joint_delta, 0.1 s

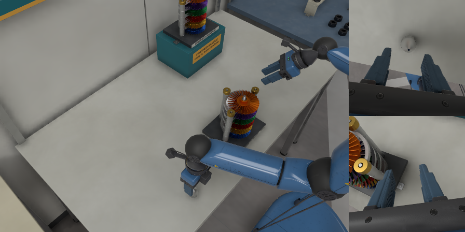R joints -2 -11 108 24 -58 145, 502 -123 187, 60 37 -71, 52 -85 0, 43. L joints 22 5 83 0 -88 162, 438 360 81, 1 0 -100, 8 -100 0, 52. Torso joints 845. Base. Camera 179 725 1004, 43 -45 -78, -73 -68 -1

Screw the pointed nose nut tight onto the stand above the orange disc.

L503505492495502553500 B500500500
